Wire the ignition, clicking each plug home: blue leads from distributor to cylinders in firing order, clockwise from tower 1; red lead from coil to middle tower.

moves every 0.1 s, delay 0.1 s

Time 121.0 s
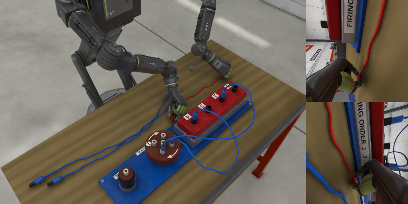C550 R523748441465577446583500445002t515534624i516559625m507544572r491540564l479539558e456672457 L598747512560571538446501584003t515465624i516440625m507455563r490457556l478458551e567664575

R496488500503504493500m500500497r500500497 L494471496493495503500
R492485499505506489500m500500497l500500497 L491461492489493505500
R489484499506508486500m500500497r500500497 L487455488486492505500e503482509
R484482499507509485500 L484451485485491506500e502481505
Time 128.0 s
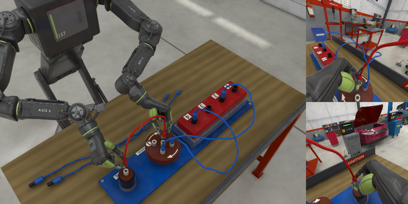C550 R473709360577563489488497401003t516534624i516560625m507545563r490543555l478542551e364674400 L509709392518570431403502477002t515465624i516441625m507455563r490457556l478458551e495672493

R501506500 L500511501497498501500t501487496i502513495
R500503500500501499500 L500506501
R500501501
L500500502t502486495
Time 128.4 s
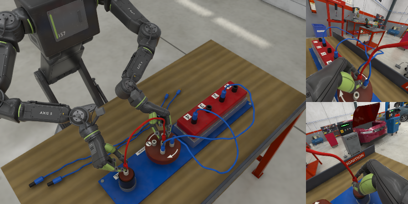C550 R473711360578561488486498401003t515535624i516560625m507545563r490543555l478542551e364676401 L509713392518568429403501475003t515466624i516441625m507455562r490457556l478458551e494674493

L500499502
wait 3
R500498502
L501498502
R500498502
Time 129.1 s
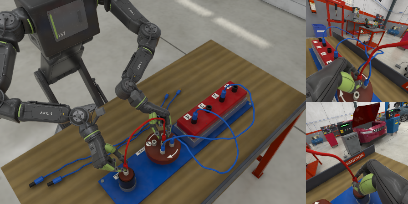C550 R473711360578562488486498401003t515535624i516560625m507545563r490543555l478542551e364676401 L509713392518569430403501476003t515466624i516441625m507455562r490457556l478458551e494674493

R500498502
hold
hold
R499500502500500502500 L498500503501500499500
R498502502499500504500e504495499 L498502504502500497500
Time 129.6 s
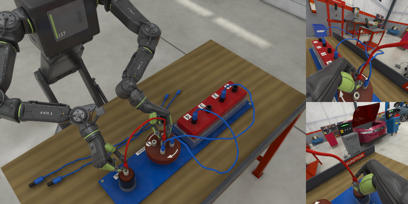C550 R473711360578562488486498401003t515535624i516560625m507545563r490543555l478542551e364676401 L510713392519569430403501475003t515466624i516441625m507455562r490457556l478458551e495674493

R499503502 L498503503
R500504502 L500503502
R500505502 L500505502
R500505502 L500505502
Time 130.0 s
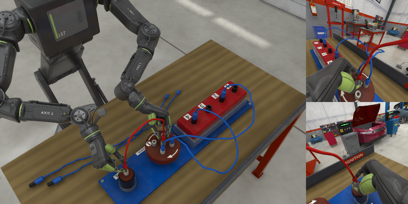C550 R473714360576564487486497401003t515535624i516560625m507545563r490543555l478542551e365676401 L509715393520569431403504476003t515466624i516441625m507455562r490457556l478458551e494675493

hold
L500500501
hold
hold
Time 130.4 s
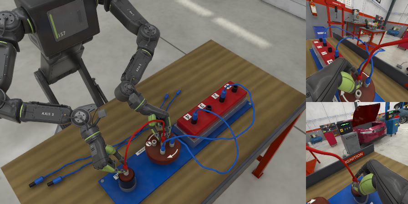C550 R473715360576564488486497401003t515535624i516560625m507545563r490543555l478542551e365676401 L509716392520569431403504476003t515466624i516441625m507455562r490457556l478458551e493676493

R500501501 L500501502
R500503501t502518494i503482494 L500503502t501480493i503519493m500500501
R500504502500500501500t502519493i503481493 L499504501t502479492i504520492
R500504502 L499504501
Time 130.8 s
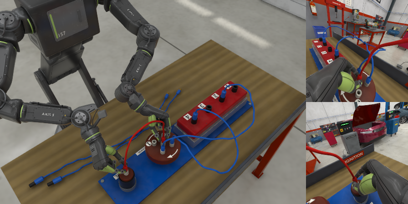C550 R473716360575564488486497401002t515535624i516560625m507545563r490543555l478542551e365677401 L509718392520569431403504476003t515465624i516441625m507455563r490457556l478458551e493676493

R500507503t502519493i504480492 L498507501t502479492i504521491
R500510504 L498509501
R500513504t502521492i504478491 L498512501t502478491i500524489
R501514504t501525489i503473487 L498514500t502474489i500528486
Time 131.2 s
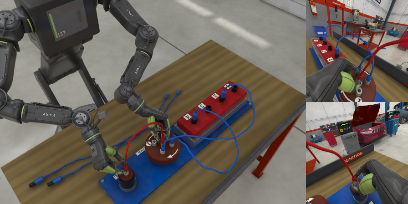C550 R472718361576564487486496401002t518536624i519560625m507545563r490543555l478542551e365679402 L508719393521568430403504475001t517464623i522440626m507455563r490457556l478458551e492678493

R502514504t501529487i503469484 L499514499t502471486i500533482
Rt501532484i503465480 Lt503467483i502536480
Rt503536480i507462478 Lt504463479i506539476
Rt504539476i509459474 Lt505460476i507543472
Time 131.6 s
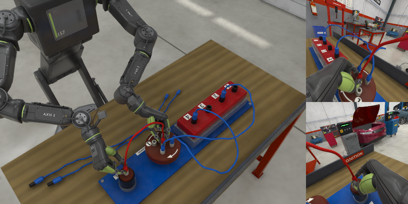C550 R473718360576563486486495401000t518537623i516560625m507545563r490543555l478542551e366679402 L508719393521568430403505475000t516462623i517439626m507455563r490457556l478458551e491678492

hold
R501511503 L500511501t505462477i508544473
R501502501t503537478 L502502501
R501495500e500492497 L503496501e503493500
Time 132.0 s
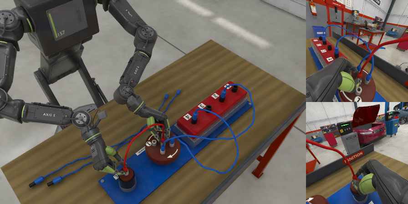C550 R473718361576564486486496401000t518540622i516563625m507545563r490543555l478542551e366679402 L508719392521568430403505476000t516460622i517437625m507455563r490457556l478458551e491678492

R501495500 L503496502
hold
hold
hold
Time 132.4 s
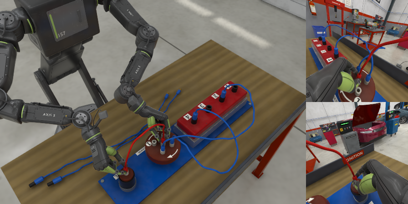C550 R473717360575565488486497401000t517539622i515562625m507545563r490543555l478542551e366677401 L508719392520569431403504476000t514460622i516438625m507455563r490457556l478458551e492677492

hold
R500498501t504531484i508464482 L502499503t506469484i507537481
R500499501t501513495i502485495 Lt502487495i502515495
R500497501t500499500i500501500 L502495504501500500500t500501500i500499500
R499493502500499501500t500498500i500504500 L501489506502500500500t500502499i500496500
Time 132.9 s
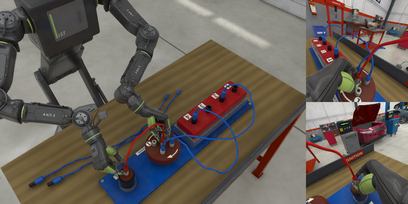C550 R473717360575565487486497401001t517537623i515562625m507545562r490543555l478542551e365677401 L508719392520569431403504476001t514462623i516438625m507455563r490457556l478458551e493676493

R497489502499498505500t500496499i500505500 L499480510505502499500t500503499i500494500
R494486502497497509500t499487500i500510500m500500502r500499502l500499501 L498472515508504498500t501510500i500492500m500500503r500501502l500501501
R488488503496496513500t499487501m500498507r500498506l501498505 L497466521513506497500t501511501i499497500m500501506r500502506l501502505
R482491502496495516500i500503500m500498508r500498505l500498504 L496463527516507496500t501508502r500502504l500502504e517472509
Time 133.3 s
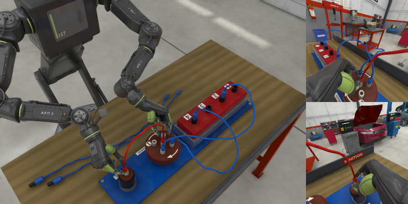C550 R471713360569571488490493401013t516529623i515570625m507545564r490543556l478541551e364672400 L508710397519575437402508480011t514469623i516431625m507455564r490457557l478459551e498670496

R476495502496494518500t499496501m500499507r500498507l501499506 L496463535517508496500m499500506r500502507l501502506e520469514
R472498503496494518500m499501505 L496467543518508496500m499501505
R469501503496494518500i500499500r500499504l501499504 L498472549518508496500r500501505l501500504
R468504503496494519500m500500502l500500502e487485498 L500479552518508496500m500501503r500500502l500500502
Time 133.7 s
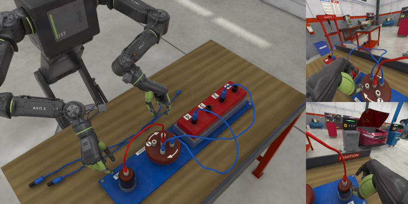C550 R459712361549586489501486401020t515523624i515571625m506543572r490540564l479540558e358666398 L506696413518588456402517495016t514475624i515431625m506456572r490460564l479461558e507659504

R468506504496494519500r500500502 L502487553518508497500m500500502
R468507504496493518500m500500501l500500501 L504493554519508497500r500500501
R467508503496494518500 L506499554519508496500e516488531
R467509503495494518500e495494500 L507505554518508496500e514483533
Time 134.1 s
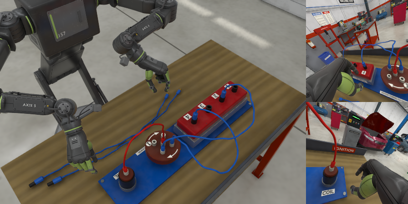C550 R444716362525596487515483403020t515523624i515571625m506543574r490540566l479539560e352661398 L507691437519596479403522512016t514474624i515431625m506457574r490460566l478461559e515653517

R469510503495494518500e491496501 L509511553518508496500e511482533
R468511504496494518500 L511517552519508497500e510491533
R469510503496494518500 L514520548518508497500e509499533
R469513503496494519500 L516526545518508496500e508504532
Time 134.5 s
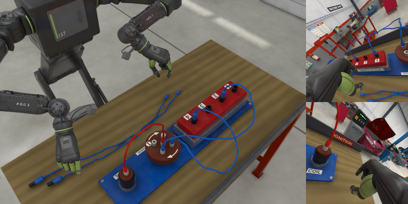C550 R429721363500598481528482406020t515523624i515571625m506543574r490540566l479539560e347659399 L512697460523597502407522530016t514474624i515431625m506457574r490460566l478461559e520648532

R471513503496494519500 L519531541518508496500e505505527
R472513504496494518500 L520535536518508496500
R475513503496494518500 L522540528517508496500
R478514503496494518500 L523542521517507496500
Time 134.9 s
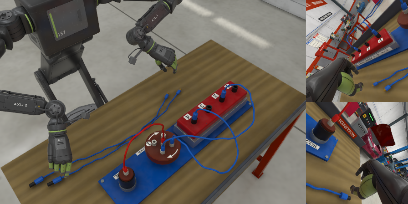C550 R416727364475593474541486410020t515523624i515571625m506543574r490540566l479539560e345659399 L521711477531592524413517546016t514474624i515431625m506457574r490460566l478461559e521652542

R483515503496494518500 L521542512517507496500
R486516503496494518500 L518541505517508496500
R491515502495494518500 L514537500517508496500
R495514502496494516500 L510531497516508497500
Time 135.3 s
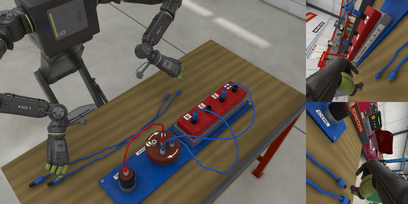C550 R409733364456583467551493414020t515523624i515571625m506543574r490540566l479539560e348660399 L529727482538583541419509557016t514474624i515431625m506457574r490460566l478461559e521657540

R498511502497496512500 L506525497512506497500
R498509502498497509500 L503520499508504498500
R499506502 L501513500504502499500
R499503501 L500507500
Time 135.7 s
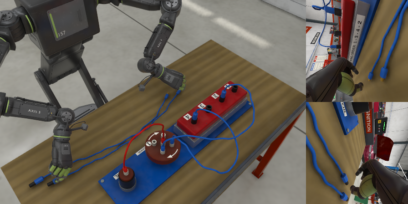C550 R407738364442571460557500418020t515523624i515571625m506543574r490540566l479539560e355664398 L533740481546571553424500566016t514474624i515431625m506457574r490460566l478461559e519664531

R500500501499500500500
R500499501 L499500501
hold
hold
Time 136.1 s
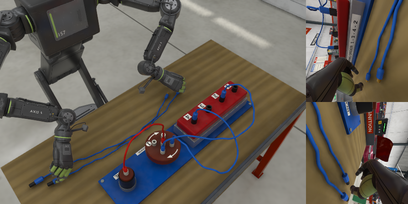C550 R407739365442571459557500418020t515523624i515571625m506543574r490540566l479539560e355664398 L533741481546571553425500566016t514474624i515431625m506457574r490460566l478461559e519664531

hold
hold
R499499500 L499499500
hold
hold
R499499501
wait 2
R501502502 L498504501500498500500
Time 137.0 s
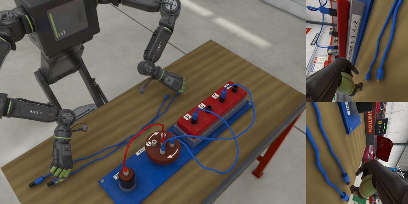C550 R407739364442571459557500418020t515523624i515571625m506543574r490540566l479539560e355664398 L533741481546571553425500566016t514474624i515431625m506457574r490460566l478461559e519664531

R502505503500501500500 L497510500500495500500
R502511503 L498516500500494499500
R501516502500502500500 L500519500500494499500
R501516501500502500500 L500516501
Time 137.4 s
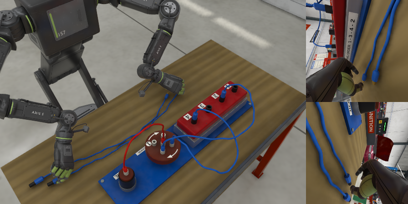C550 R407743365442571460556500417020t515523624i515571625m506543574r490540566l479539560e358667399 L532746481543571556420500560016t514474624i515431625m506457574r490460566l478461559e516670527

R500513501500502500500 L499509501e498504494
R500509501500502500500e508504500 L499504501
R500505501 L499503502500500501500t502500500
R501501500 Li501500500
